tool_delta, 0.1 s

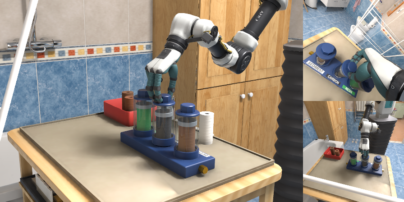R 36 253 1022, 1 100 0, -74 1 -68, 32, tips 13 22 124, 24 69 125, 6 69 125, -10 42 57, -22 41 52. Base. Camera 1244, 0 25 97, 100 0 0

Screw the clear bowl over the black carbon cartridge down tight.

R502500500499499560485t506511499i499494499m500497499r500500502l500500501 B500500500
